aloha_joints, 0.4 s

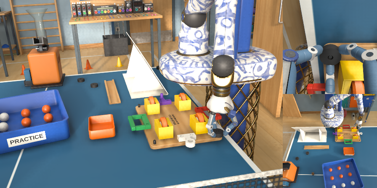R joints -92 52 -10 108 19 23 97, 102 427 33, 0 -2 -100, 88 -48 1, 37, tips 0 -24 145, 22 14 145, -25 15 146. Torso joints 592. Base. Camera 499 1306 566, -13 -92 -37, -99 16 -5
[-1.609, 0.907, -0.167, 1.880, 0.332, 0.405, 1.700, 0.26, 0.000, -0.024, 0.145, 0.022, 0.014, 0.145, -0.025, 0.015, 0.146, 0.592, 0.000, 0.000, 0.000]

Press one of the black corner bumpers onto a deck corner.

[-1.608, 0.908, -0.165, 1.881, 0.332, 0.404, 1.698, 0.39, 0.000, -0.036, 0.145, 0.032, 0.019, 0.146, -0.031, 0.018, 0.146, 0.592, 0.000, 0.000, 0.000]
